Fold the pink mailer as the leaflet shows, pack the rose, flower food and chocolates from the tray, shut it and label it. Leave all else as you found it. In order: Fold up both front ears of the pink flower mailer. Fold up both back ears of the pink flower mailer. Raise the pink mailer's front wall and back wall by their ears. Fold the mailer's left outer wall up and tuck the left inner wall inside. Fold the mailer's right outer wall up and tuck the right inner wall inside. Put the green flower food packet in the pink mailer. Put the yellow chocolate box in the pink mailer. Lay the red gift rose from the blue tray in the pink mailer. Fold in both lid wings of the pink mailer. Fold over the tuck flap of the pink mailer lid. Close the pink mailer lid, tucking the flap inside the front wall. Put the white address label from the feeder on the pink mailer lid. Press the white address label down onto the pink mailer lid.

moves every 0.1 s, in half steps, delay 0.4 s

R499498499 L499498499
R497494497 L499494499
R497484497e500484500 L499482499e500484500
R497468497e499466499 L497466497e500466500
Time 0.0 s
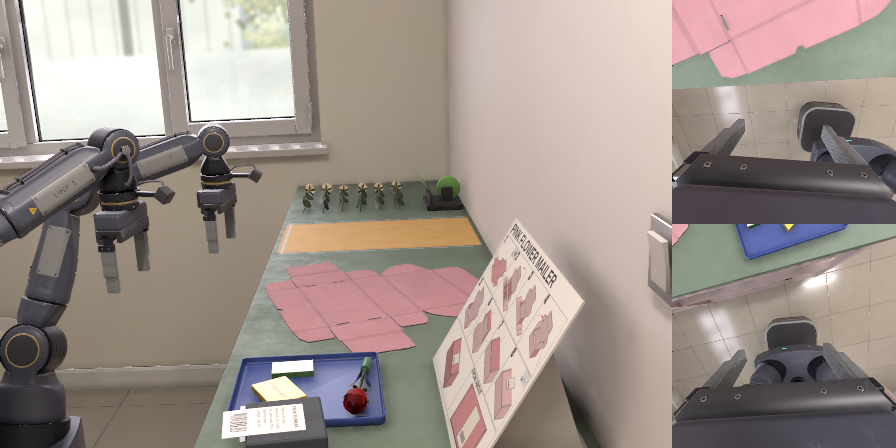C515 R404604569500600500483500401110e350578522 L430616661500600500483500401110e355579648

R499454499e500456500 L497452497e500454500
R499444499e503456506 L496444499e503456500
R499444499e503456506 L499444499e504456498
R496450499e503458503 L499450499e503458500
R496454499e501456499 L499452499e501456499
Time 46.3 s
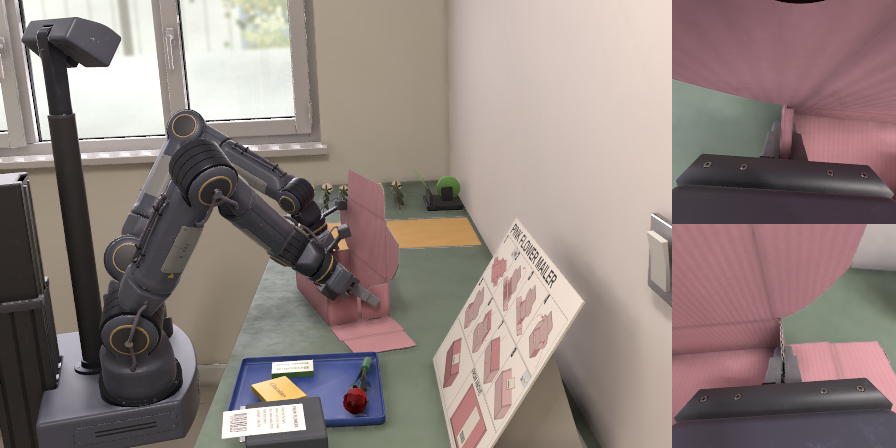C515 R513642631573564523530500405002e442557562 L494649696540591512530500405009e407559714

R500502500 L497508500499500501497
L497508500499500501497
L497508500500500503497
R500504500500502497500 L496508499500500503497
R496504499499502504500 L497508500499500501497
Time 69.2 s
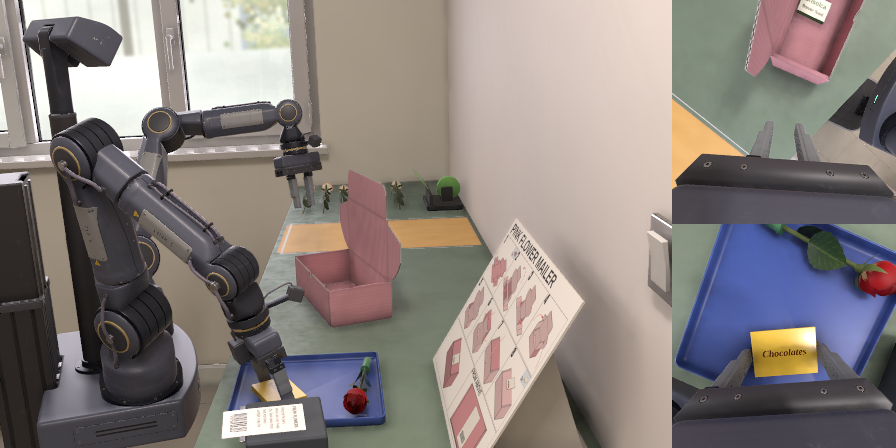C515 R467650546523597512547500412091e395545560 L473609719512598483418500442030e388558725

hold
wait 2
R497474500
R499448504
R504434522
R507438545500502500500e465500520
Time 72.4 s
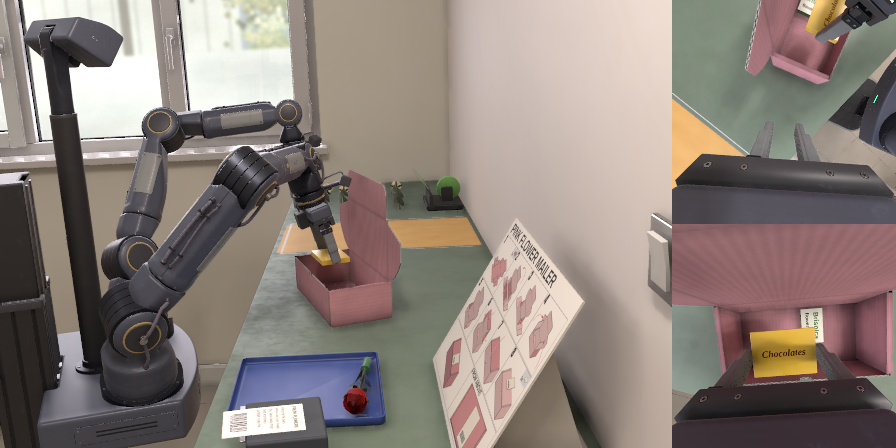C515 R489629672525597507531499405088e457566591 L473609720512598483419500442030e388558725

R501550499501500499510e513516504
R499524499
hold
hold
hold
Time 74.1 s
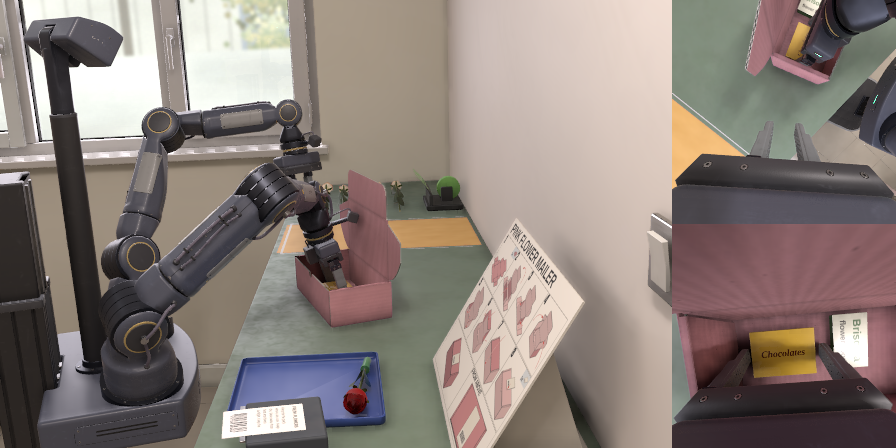C515 R492650676525597507531499405098e463574597 L473609720512598483418500442030e388557725

R491422495
R490418496
R492426488500498500500e487484488
R498448452499490501500
R506480411497482503500
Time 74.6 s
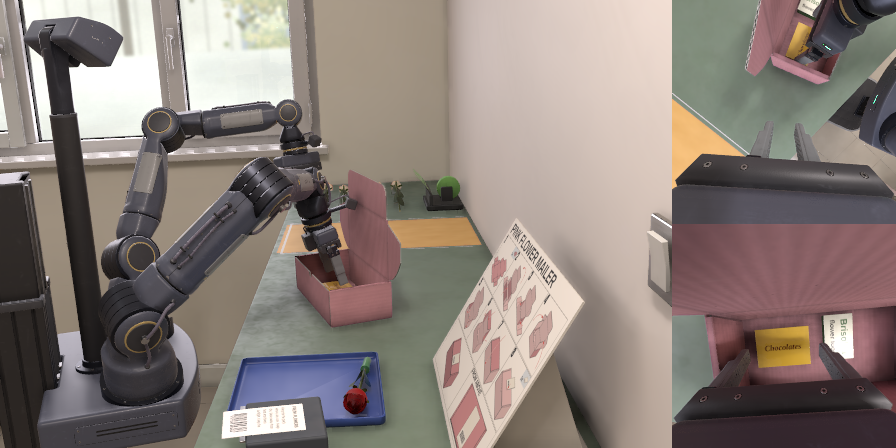C515 R491638676525596507531499405098e460570595 L473609720512598483418500442030e388557725

R508496388496476504500
R507498384495474506500
R507498384495474506500e475488403
R508498382494474503500e468492408
R508500385494474503500
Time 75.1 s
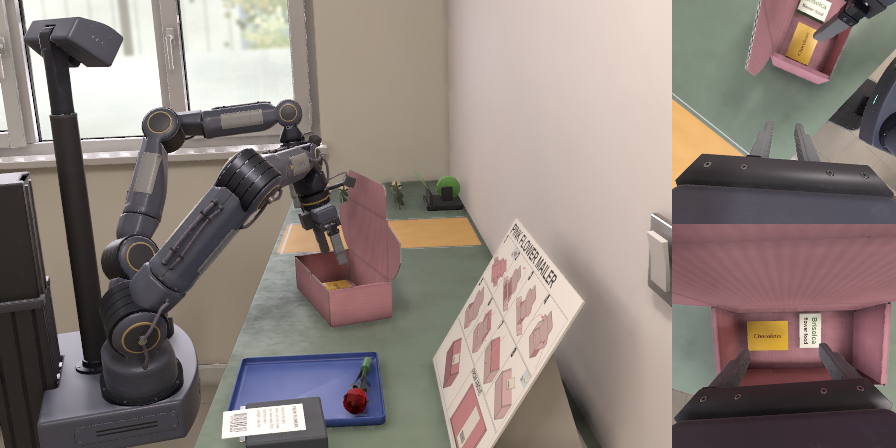C515 R491628664523597508539499408098e457565586 L473609720512598483418500442030e388558725

R508500385493474505500
R508498385495476506500
R507498384496476504460
R507500384494474503460e447490448
R507502384493474505460e450494457
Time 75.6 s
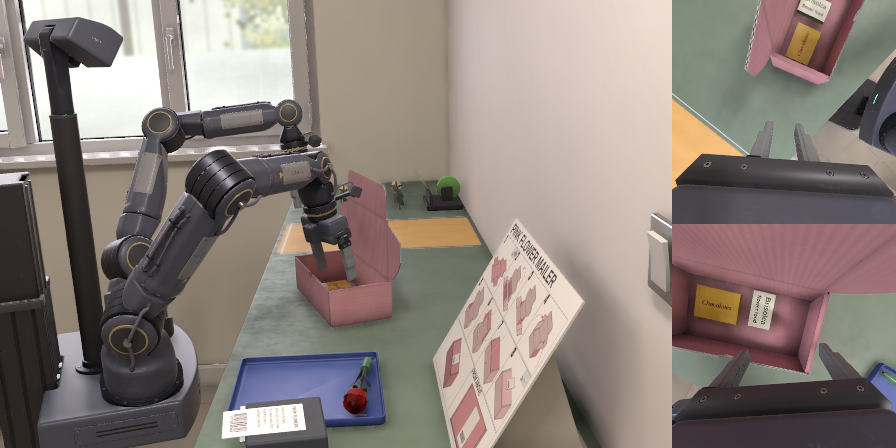C515 R494628631517598509562496421098e445561558 L473609719512598483418500442030e388558725

R508502385493474505500e453494465
R508502385494474503460e454492474
R508502382494474503469e458492478
R505502385494474503500e467496483
R507502384493474505500
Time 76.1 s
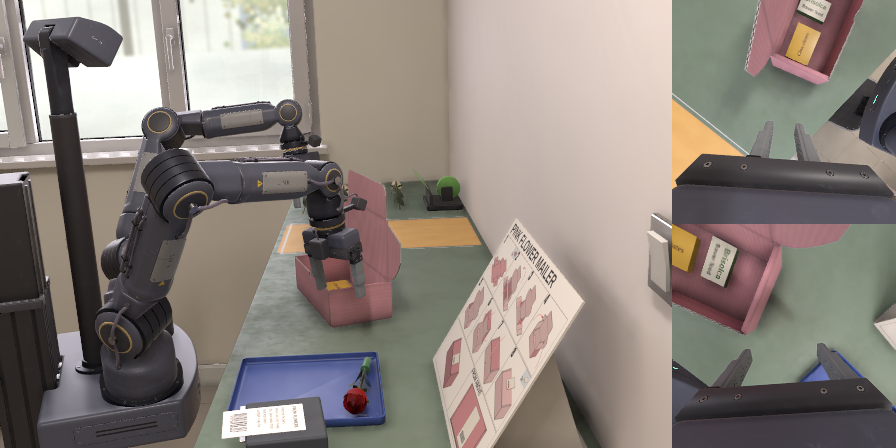C515 R495628604512599508576496435086e434559547 L473609719512598483418500442030e388558725

R508502385493474505500
R508502385493474505500
R505502385494474503500
R505502385494474503500
R508504385494474503500e504524469
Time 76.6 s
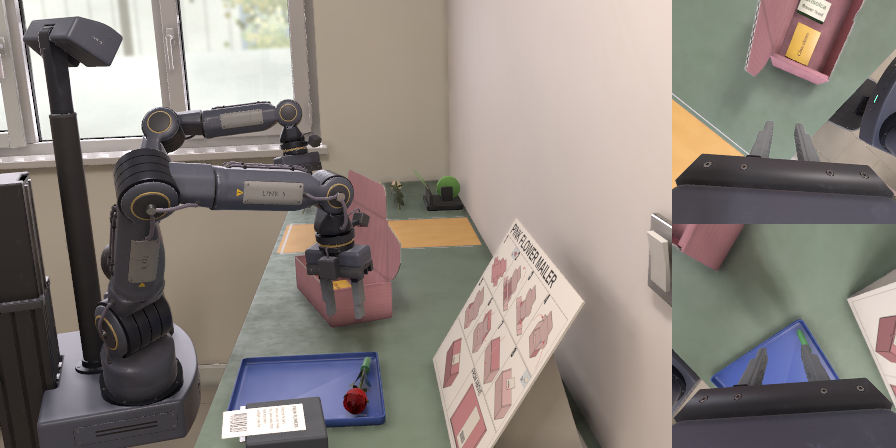C515 R498629571506600505590497457048e422557541 L473609719512598483418500442030e388557725

R508514388494474503500
R507528395494476503500
R503548426494484503500
R500560462497492503500
R499544486
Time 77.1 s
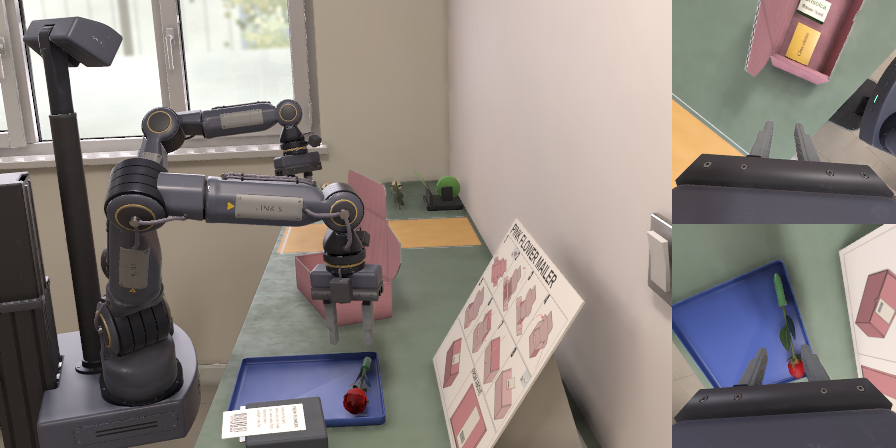C515 R500630545502600502597498477048e421560536 L473609719512598483419500442030e388557725

R500516497499498499500
hold
hold
R497498500
hold
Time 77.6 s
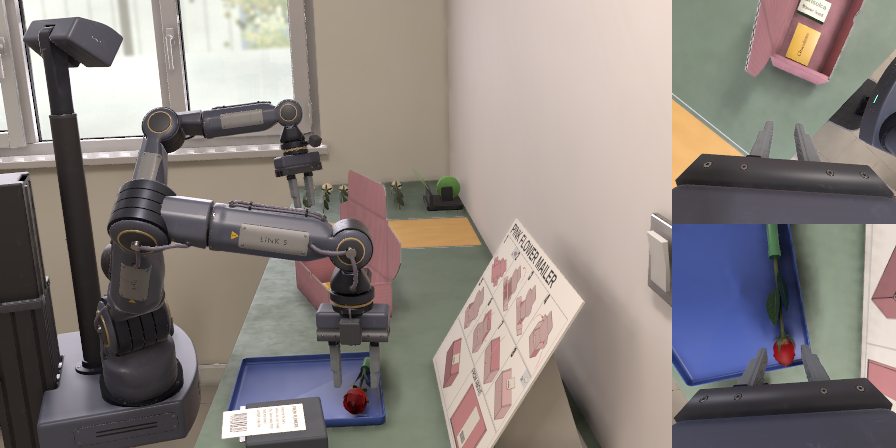C515 R501641531500600500599500487048e424566529 L473609719512598483418500442030e388558725

R497508500
R497526500
R497540500
R497542500500498500500e508520483
R499530501e506516484
R497514500e504508493
hold
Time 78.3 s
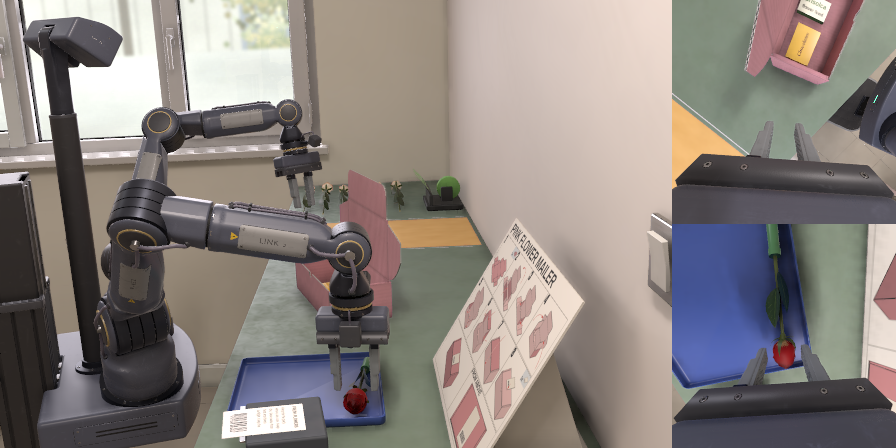C515 R501643531500600500599500487048e424567529 L473609719512598483418500442030e388558725

hold
R500498500500500500485
hold
R497498500
hold
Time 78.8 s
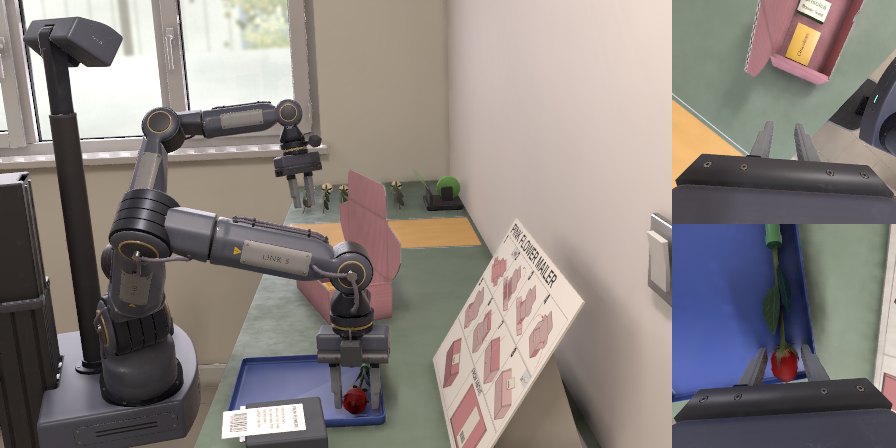C515 R500650531500600500599500488048e425569527 L473609719512598483418500442030e388558725

hold
hold
hold
hold
hold
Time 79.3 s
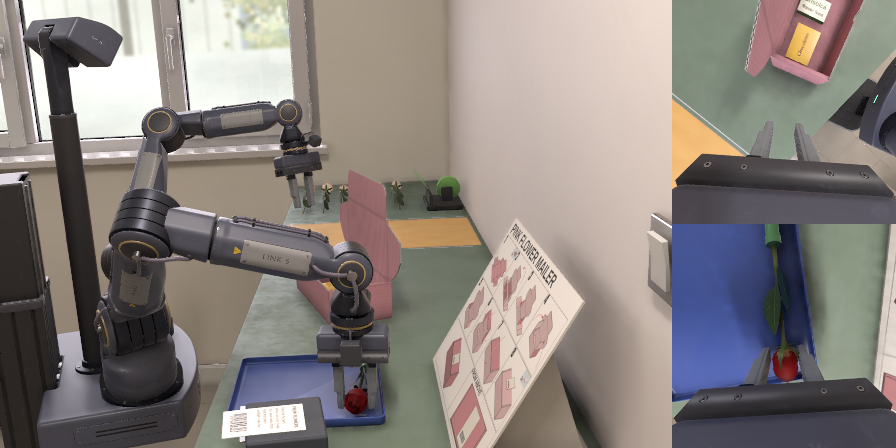C515 R500650531500600500599500488037e425569527 L473609719512598483418500442030e388558725

hold
R499498501
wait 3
R496488502
R494476500
R494458500
R493446499
R493440499
R493444499
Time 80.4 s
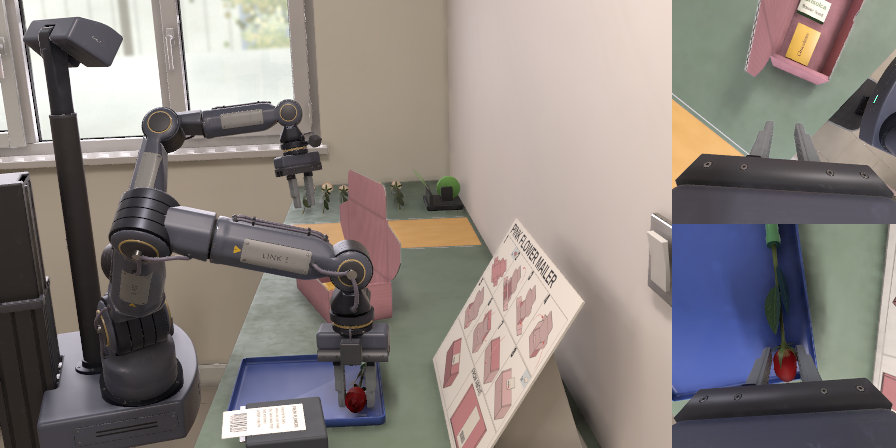C515 R500648532500600500599500488034e424568527 L473609719512598483418500442030e388558725

R494466500
hold
hold
hold
hold
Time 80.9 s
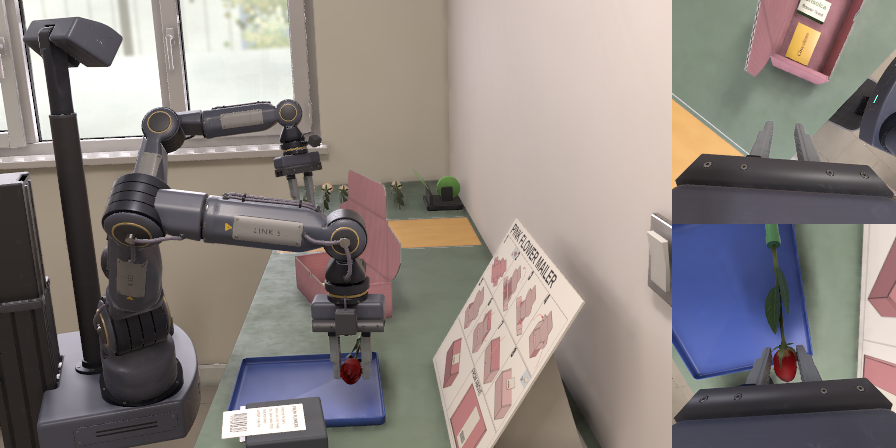C515 R499635531500600500599500488034e421564531 L473609719512598483418500442030e388558725

R498488523500498500500
R498476550501494499500
R499460578503492500500
R500454595503492500500e505488518
R499454608503490500500e511490518
R497462606503490500500e515494516
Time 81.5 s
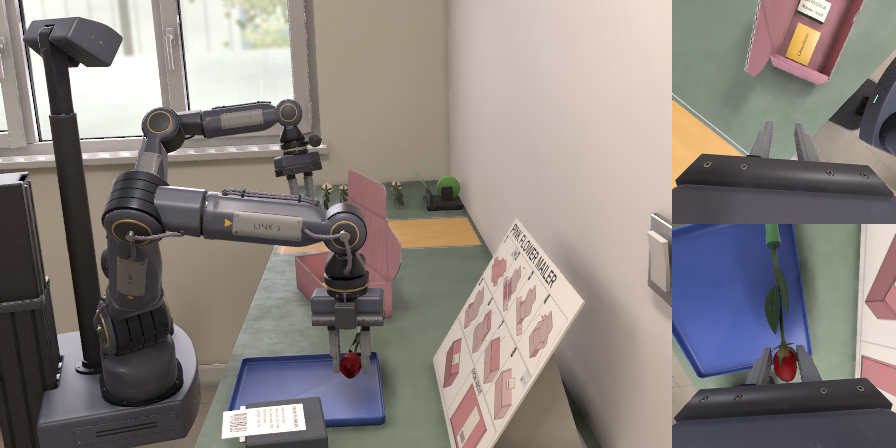C515 R499634534500600500599500489034e421564531 L473609719512598483418500442030e388558725

R497470609503488500500e522498515
R496480613503488500500e529504513
R493490616503488500500e537508513
R493496614503490500500e543512512
R495498612504490498500
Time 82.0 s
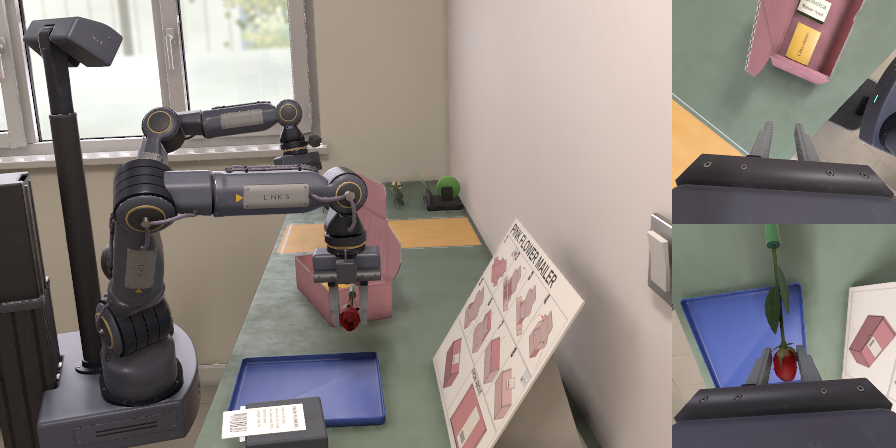C515 R499623562500600502600500498034e424560537 L473609719512598483418500442030e388558725

R493500616504488498500
R493502616503488500500
R493500614503488500500
R493500614503488500500
R493500614504490498500e566524550
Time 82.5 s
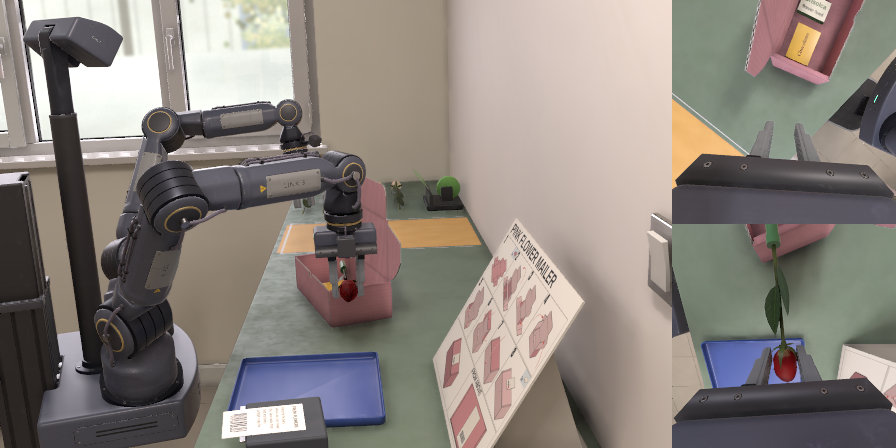C515 R498622592500600505600499509034e435563542 L473609719512598483418500442030e388558725

R495500615504490498500e565526557
R495502612504488498500e559524566
R492508612503488500500e555524573
R493522599503490500500e548526569
R496558570e539530544
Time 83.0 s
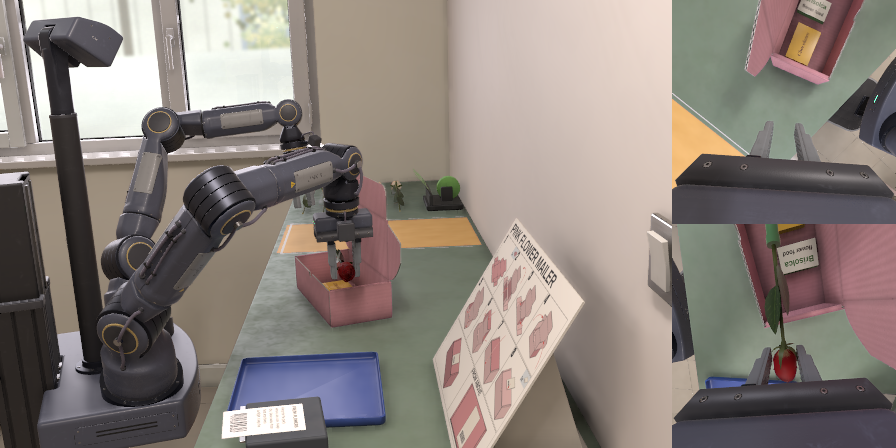C515 R497623619500600506598499518034e449567551 L473609719512598483419500442030e388558725

R498590528e530532512
R500600503
R499592499
R499570499
R499544499501498499509
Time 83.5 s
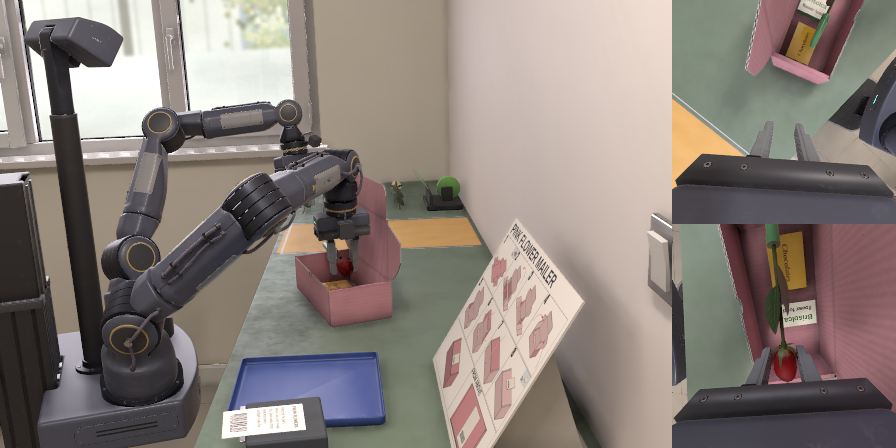C515 R496631643499600508597499525034e462573567 L473610720512598483419500442030e388558725

R497520497
hold
hold
R500500497
hold
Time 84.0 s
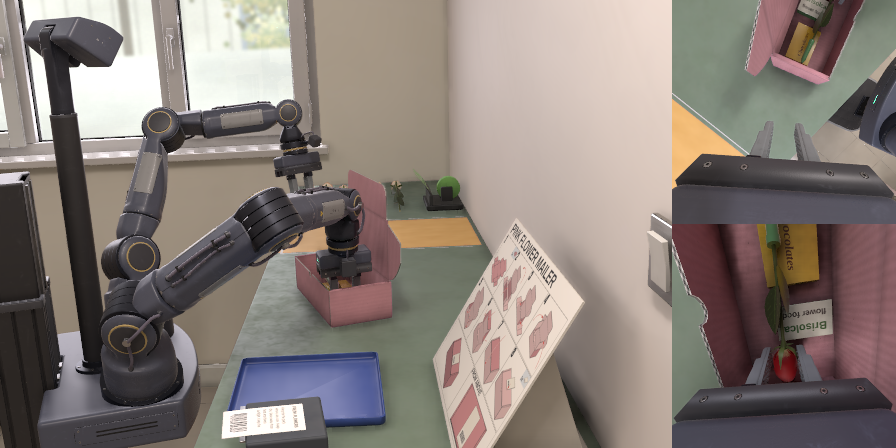C515 R496650643500600508597498526035e467579566 L473609719512598483418500442030e388557725

hold
hold
R499476499
R499452499
R497430500
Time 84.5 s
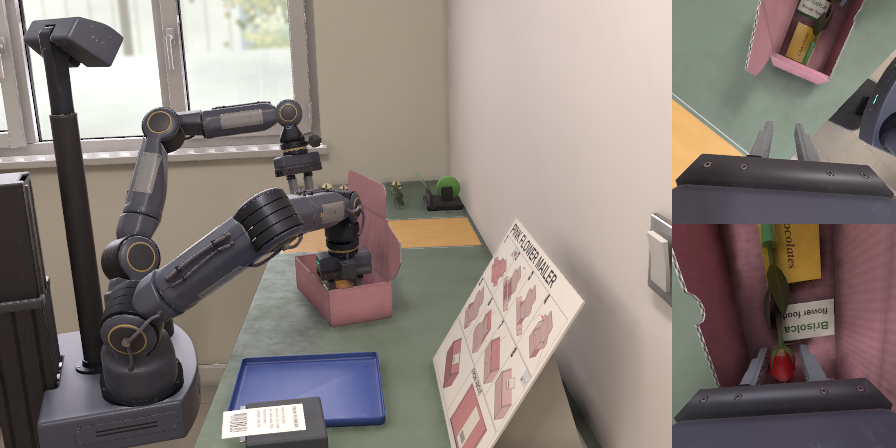C515 R497650643500600508597498526043e467579566 L473609719512598483418500442030e388558725

R497424500e487482505
R499422499e489484506
R500420494500502500494e486482503
R506416473504512501500
R515414448510520504500 L500498497501502499500
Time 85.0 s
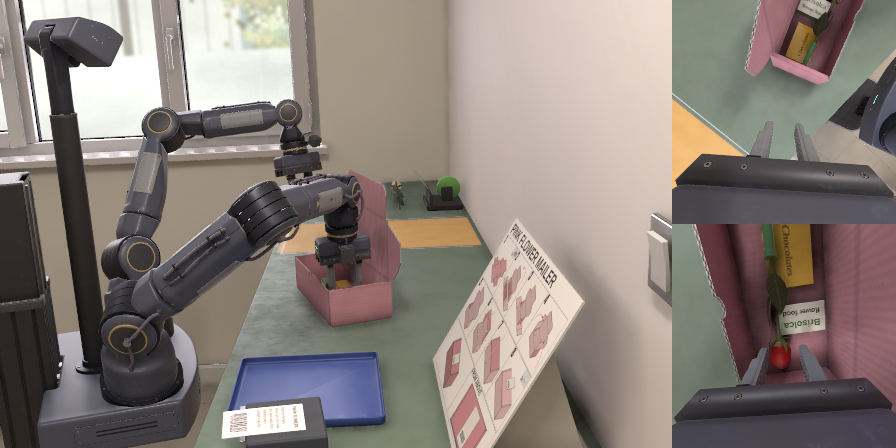C515 R496640643500600508597498526043e464576566 L473609719512598483418500442030e388557725

R524412432513526504500 L511488483501508496500
R530414435514522502494 L526478466503516494500
R547420443513510498494 L543466450504524490500
R569432455511496494495 L559462442507530487500e558518499
R584456474507482490500 L579468450507530487500
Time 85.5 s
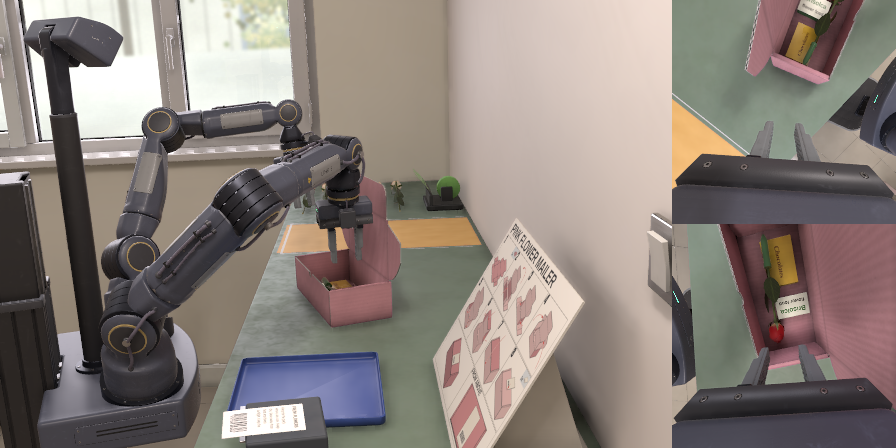C515 R499619636499599513599498517037e459570563 L473609719512598483418500443030e388557725

R585480494504472490500 L589484468504526493500
R568514509500470497500 L577516481500518503500
R547540514496476507500 L555544485496510513500
R519550515493488513500 L525552488495504517500
R501546514495496514500 L508544488494502516500
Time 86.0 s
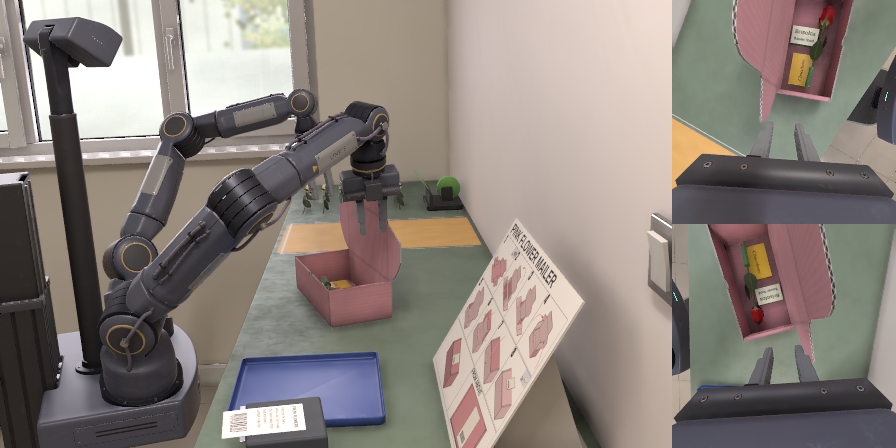C515 R517602625503597523598492520030e459571563 L491601707517597484407510465030e405563723

R493528507496500510500e519524515 L498526493496500510500
hold
hold
hold
hold
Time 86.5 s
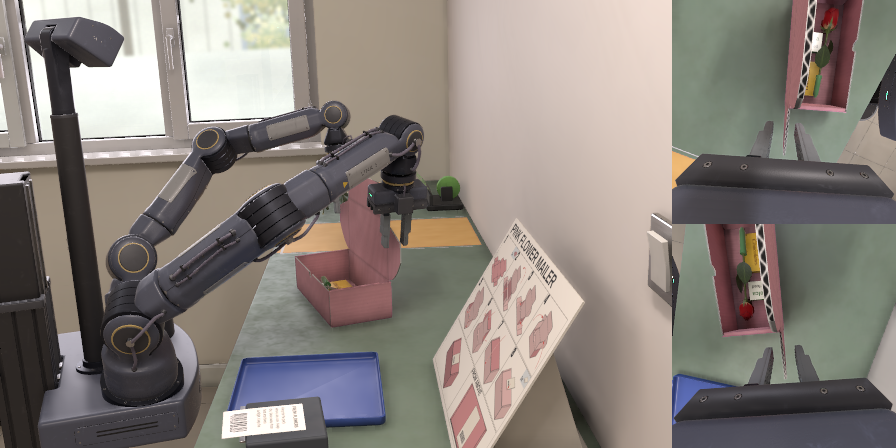C515 R523612628491598519595502531030e468580572 L498612704504598479405497470030e419572721

hold
L496498499
R497498500500498500494 L493498499500498500494
hold
L496500499
R499500499501500499494 L499500499500500500494
hold
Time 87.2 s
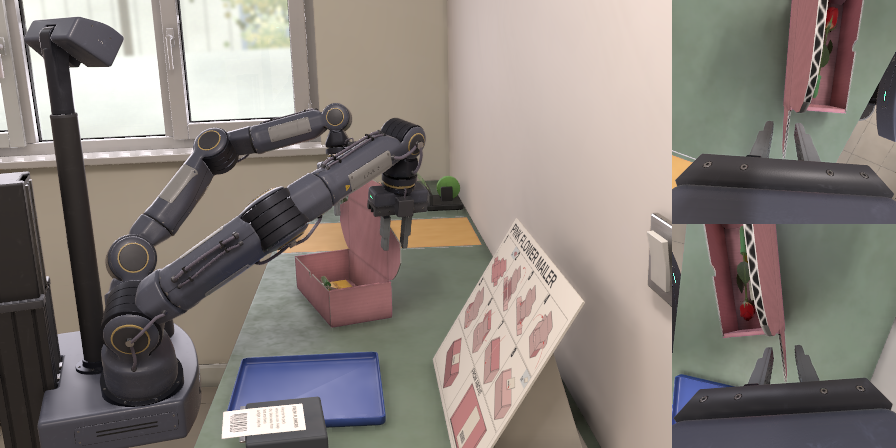C515 R523612628491598519595503531030e468580572 L498612704504598479405497469030e419571721

R499498499500500500494 L497498500500500500494
hold
R497498500500500500496 L497498500500500500496
hold
R497498500500500500497 L499500499500500500497
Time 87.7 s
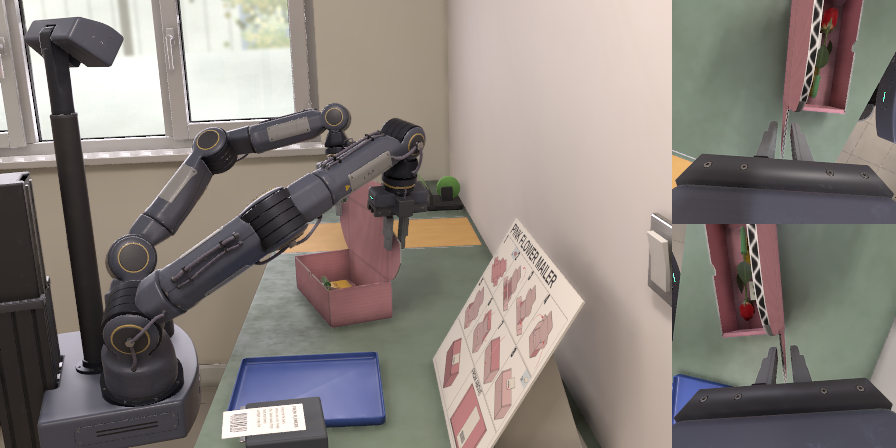C515 R523612628491598520595502531012e468580572 L498612704504598479405497469013e419571721

hold
hold
R497500500500502500500 L497500497500498500500
R493500499499516499500 L493500496500486500497
R489500498499530499500 L488500495501470499500
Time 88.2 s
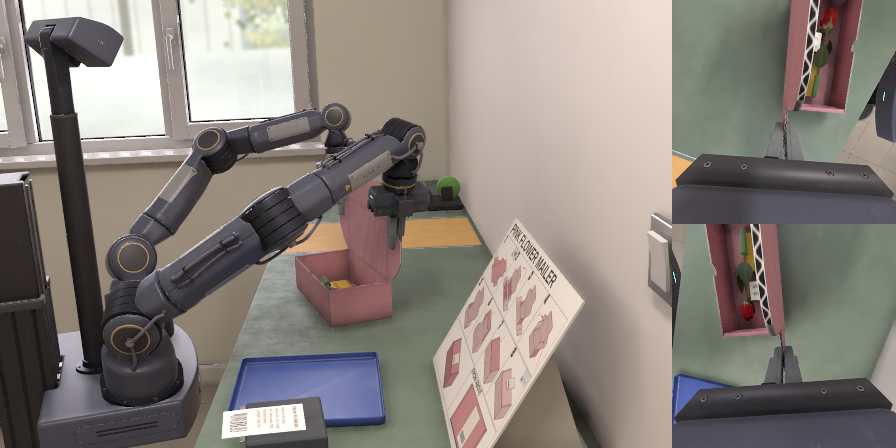C515 R523612628491598519595503531002e468580572 L498612704504598479405497469003e419571721

R486500498499538499500 L487500493501462499500
R486500498499538499500 L487500493500462500504
R487500499499538499500 L488500492501462501500
R487500499499540499500 L488500492500460500500
R486500501499540499500 L490500491501460499500
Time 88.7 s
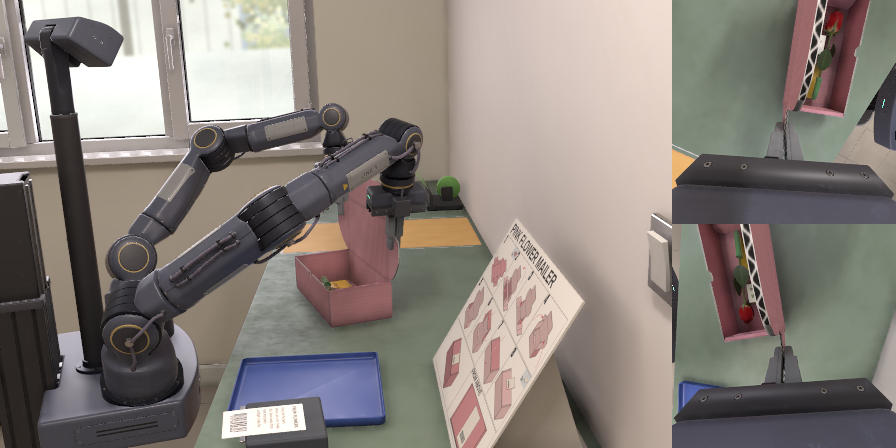C515 R522612628493598520598502521002e467579570 L497612703507598480409498459002e416569722

R486500501499540499500 L490500491501460499500
R485500502500538497500e482486487 L490500491501462499500
R485500502500538497500e484486488 L491500489501462499500
R485500502500538497500 L491500489501462499500
R486500503500538497500 L491500489501460499500
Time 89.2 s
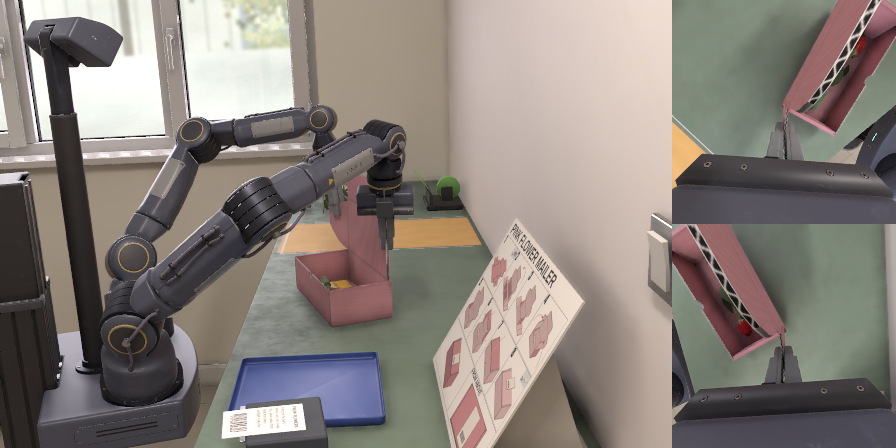C515 R519612628502598521599501487002e462574564 L494612702514598484428499430002e409564721

R486500503500538497500 L490500488500462497500
R485500505503538497500 L492500488500462497500
R486500506503538497500 L492500488501462496500e488490492
R486500506503538497500 L492502488501462496500
R488500508503538497500 L492502488500462494500
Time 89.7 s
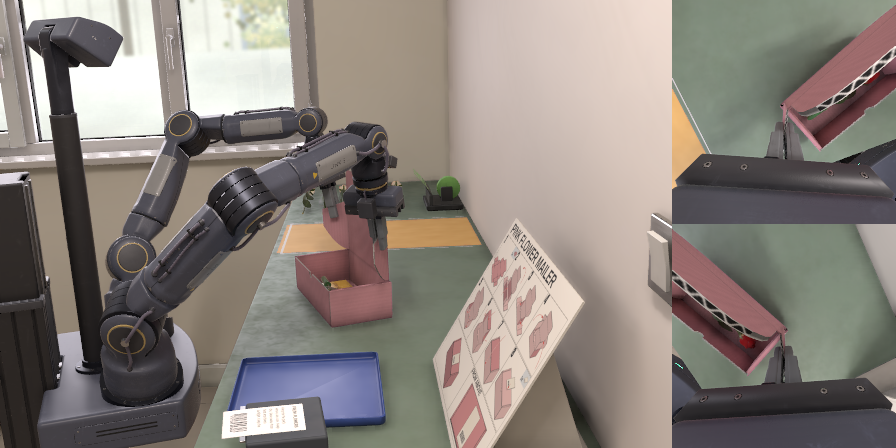C515 R516612628512597519587499451002e455568561 L492612699521597492459501409002e402558718

R488500508504540496500 L494502486500462494500
R488502508504538496500 L494502486500462494500
R488502508504538496500 L494502486500462494500
R488502508504538496500 L495502487498462493500
R489502509504538496500 L497502486498462493500
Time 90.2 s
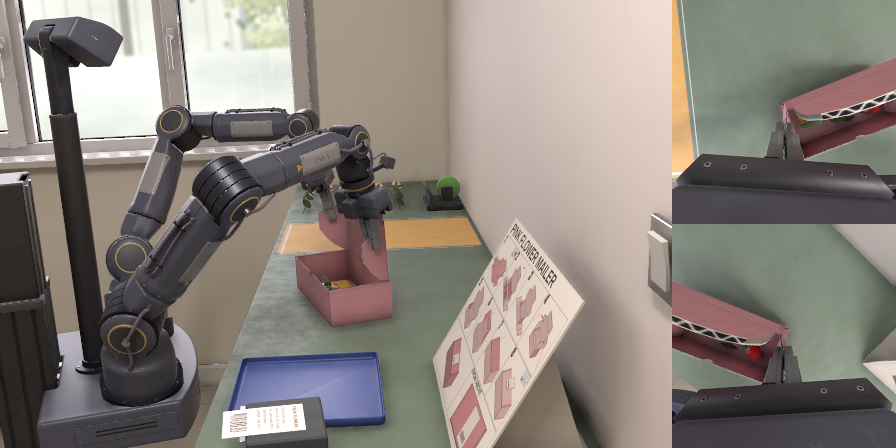C515 R513613630521596516565498424002e449563561 L491612696527596500493502400002e399555715

R489502509507538495500e495494509 L498502487498462493500
R489502509507534493500 L497504489498466490500
R485508502509522481500 L490508491502478480500
R479512497512508470500 L481514491509492470500
R476516491511500464500 L476518491513500466500
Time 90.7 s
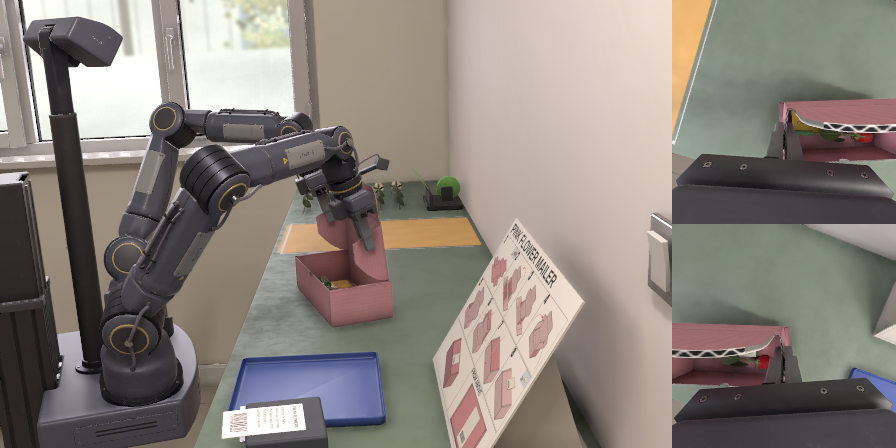C515 R510613632530595511536499407002e445559563 L490613693531595509527501404002e397553711

R477518492511498464500 L477518492514502464500
R480520492510498463500 L479520494514502464500
R480520492511500464500 L479522494513500466500
R481524494511500464500 L480524495513500466500
R483524492510500463500 L481526497513500466500
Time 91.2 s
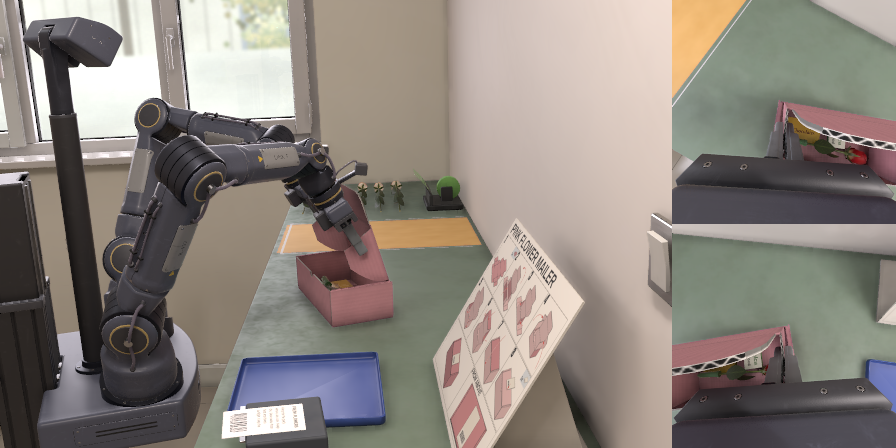C515 R506616632549586514524502403002e435554559 L487616691547586518539498408002e388550709

R484526494510500463500 L484526496514500464500
R487528493510500466500 L486526498513500466500
R491528495510500466500 L489528498513500466500
R490526496510500466516 L491526498513500466516
R493516499509500478500 L494516497508500477500
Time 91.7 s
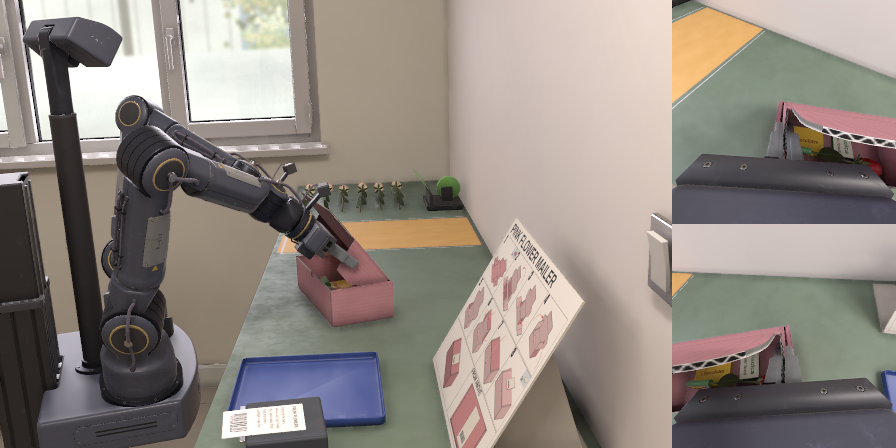C515 R502621630574564522526504404002e422550557 L482621689573564526536496407002e379547707

L499504499
hold
hold
hold
R500498500
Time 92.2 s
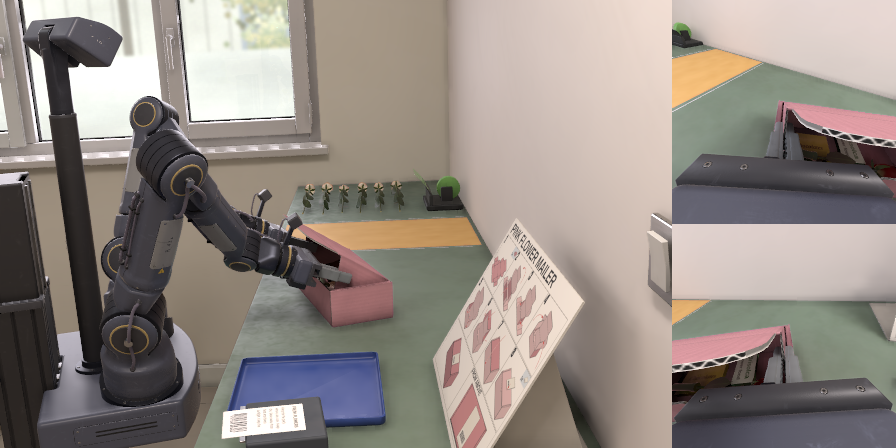C515 R499628629588538528529504404011e430552558 L480628689588537530534496406002e388549706

hold
hold
R487494496 L487494496
R476488491499500501500 L474488493499500501500
R460474485493500513500 L459474489496500513500
R453466484490500526526 L451466488493498526500
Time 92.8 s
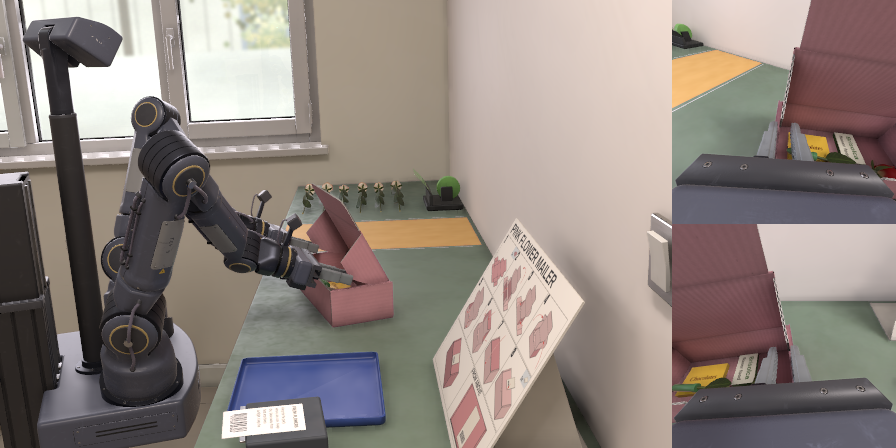C515 R499628629588538528528505404018e430552558 L480628689588537530534496406018e388549706

R456458500484494520500 L455470519490502532500
R468462520478484509500 L471484561491504533500
R479468532473478503500 L488494584489506533500
R481468532473476500500 L500498574487508532500
R481466529470476500500 L514498559483510528500
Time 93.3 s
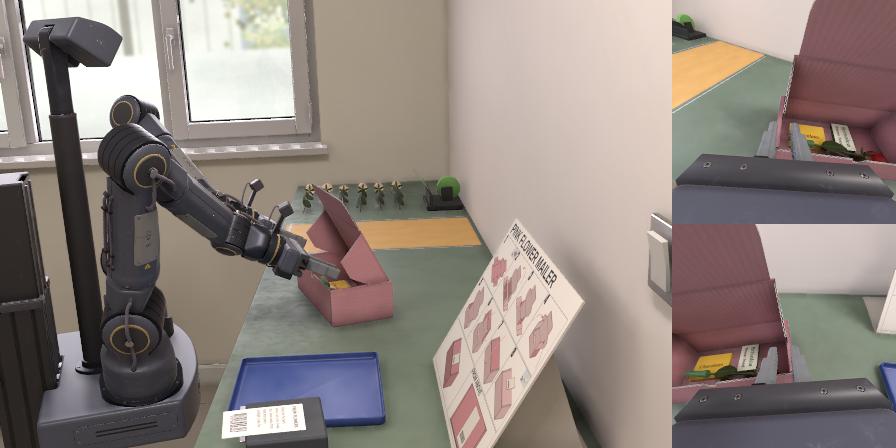C515 R490621627583549526529502404018e411548555 L471622688581551528535497406018e370547707

R481466529470476500500 L526500543478510524500
R480466531470476500500 L535502530474508522500
R479466532470476500500 L542504522471508522500
R477464533470476500500 L545504517471508522500
R480464531470476500500 L544502514470508521500
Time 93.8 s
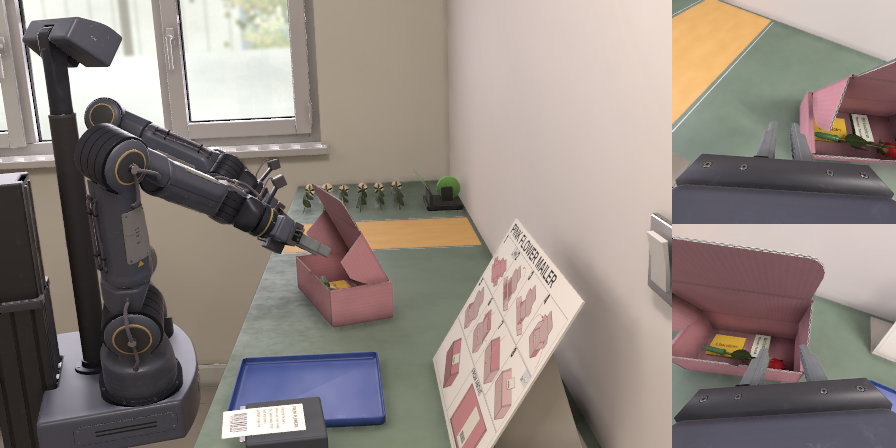C515 R485613635577557529548479415044e407548555 L472621705567573515530492405018e362548707

R480464531470474500500 L543500512471510520500
R480464531467474500500 L543500512470510521500
R477466531470476500500 L541500511471508520500
R479464529470476500500 L541500511470508518500
R477462531470474500500 L543500507469512515500
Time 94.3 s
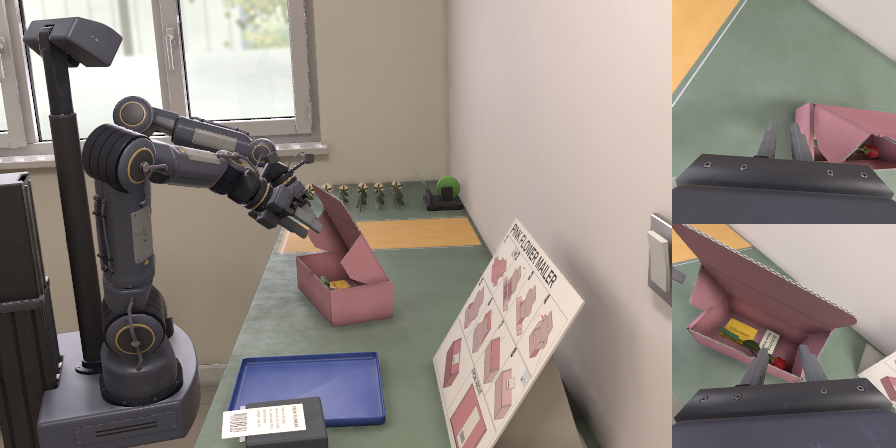C515 R481605643571564529563461433044e409548556 L483622710553585492527475407018e375548710

R479464529470476500500 L544502500471516514500
R481466532470476500500e554508530 L545504484472520510500
R487466532470474500500e558510537 L543506469473524503540
R494470536472474501500 L538508456477526495540
R500472538473474503500 L533510443480528490540
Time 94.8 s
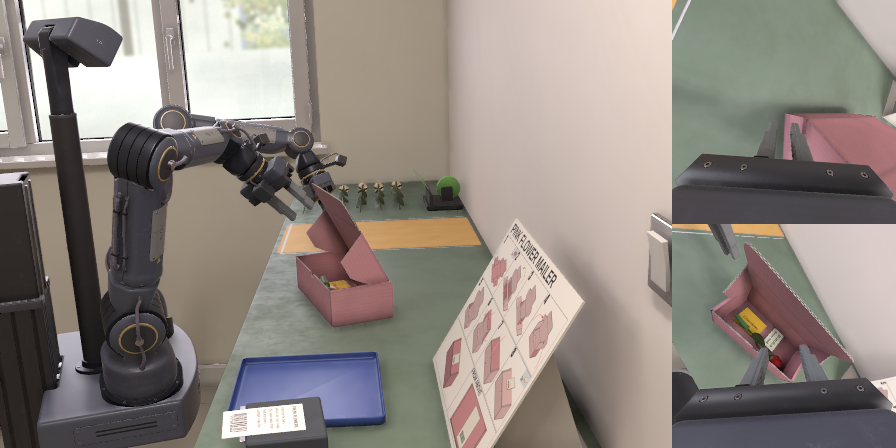C515 R476596651564572526575447461044e418548559 L494622713536587465524455414018e395555717

R507478542473472505500 L530512432482528487540
R517482543476472508500 L529512424484526488536
R523484546478472509500 L525510414488520492500
R526486546478472509500 L519508406494510495500
R521490539480476506500 L511504415
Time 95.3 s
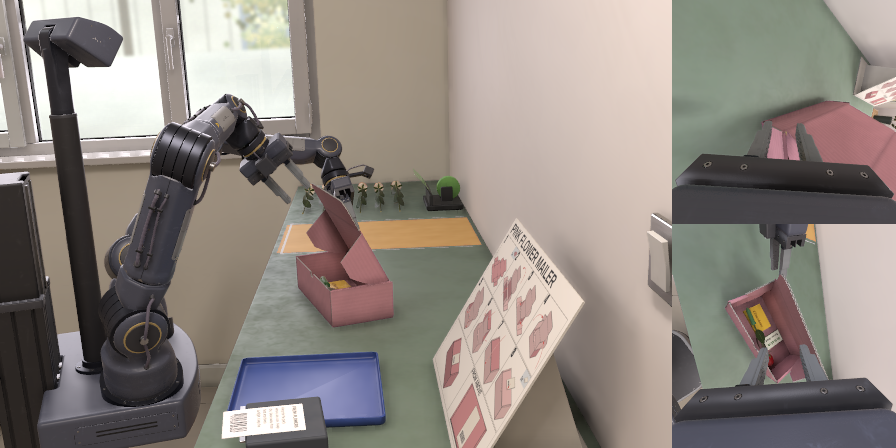C515 R475587661556580520582443498044e434551572 L505625701525575439502437423048e414569723

R515492528486484503500 L506502437
R509494517492490503500 L503500462
L501500484
hold
hold
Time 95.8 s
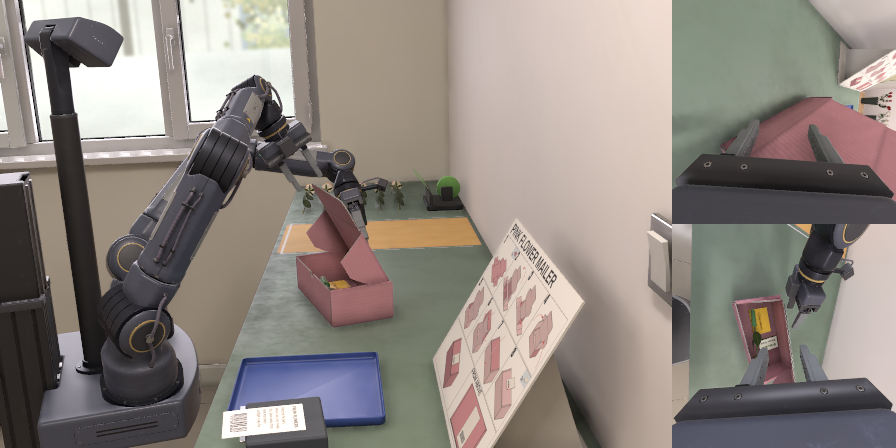C515 R481585672546587516584451525044e444556588 L510627680522571433492433427070e420570719

hold
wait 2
R497500497
hold
hold
R500502500 L497498497
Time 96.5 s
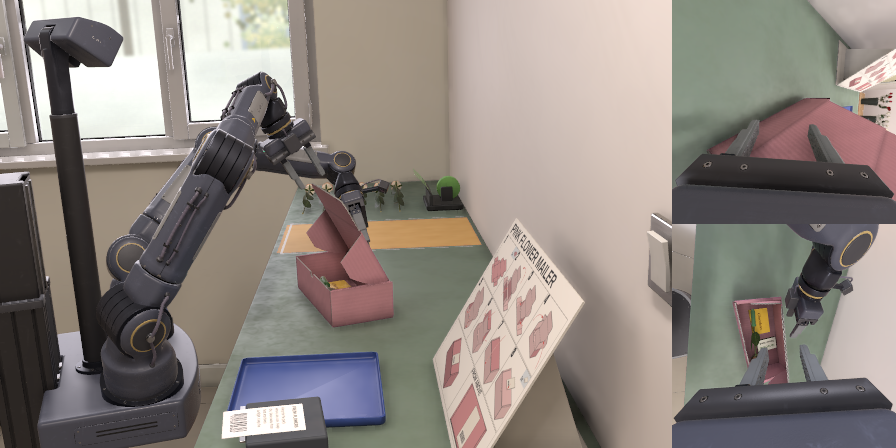C515 R481584673545588515583452528044e445557590 L510628679523571433492433427070e420570719

R509518502 L491498495
R520534505499500501500 L484498494
R523538505 L481498494499500501500
R517530505 L486498495
R509516502
R503506500
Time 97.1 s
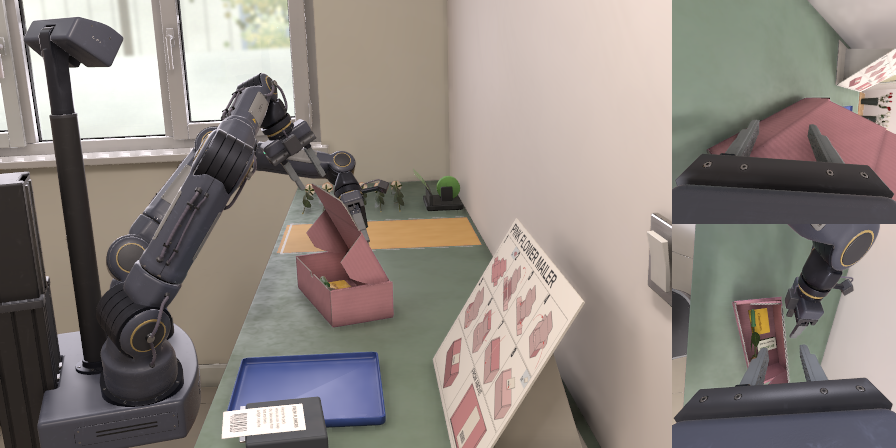C515 R482586673545588516583452528044e445557590 L510627678523571433492433427070e419570719

hold
R499498499500500500494
hold
hold
hold
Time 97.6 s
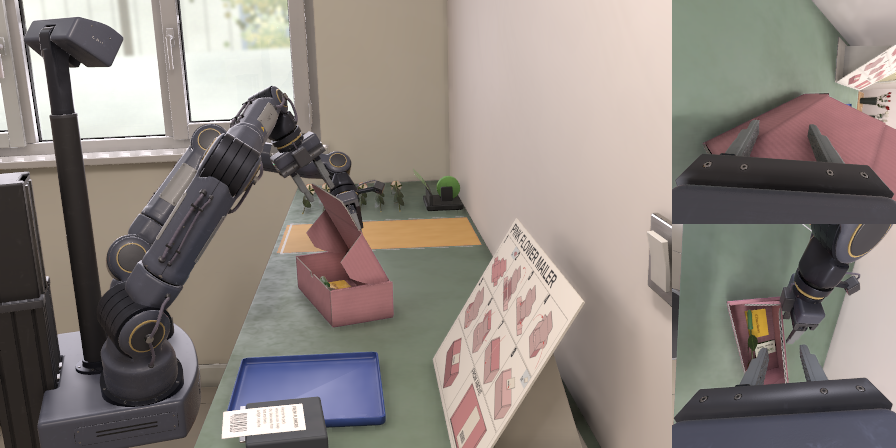C515 R486592675544588515584453528044e448559590 L507627678522570432493432427070e417568719

hold
R497500497500500500494
hold
R499498499500500500494
hold
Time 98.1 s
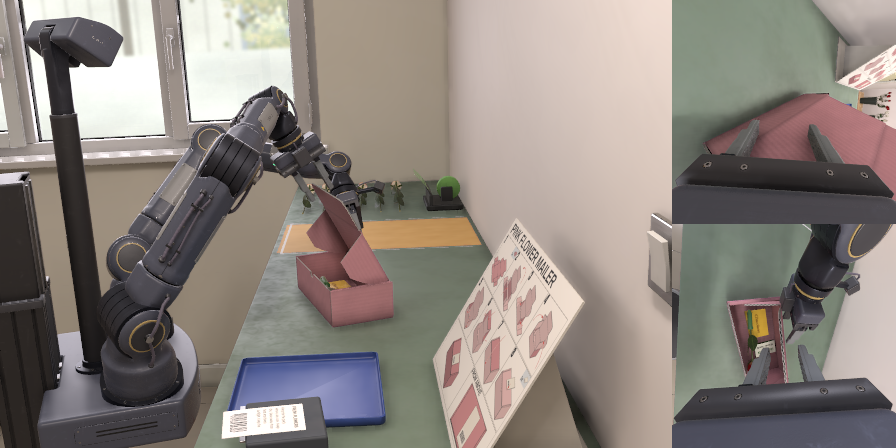C515 R486592675544588515584453528038e448559591 L507627678522570432493432427070e417569719

R499498499500500500494
hold
R497498497500500500494
hold
R499498499500500500495
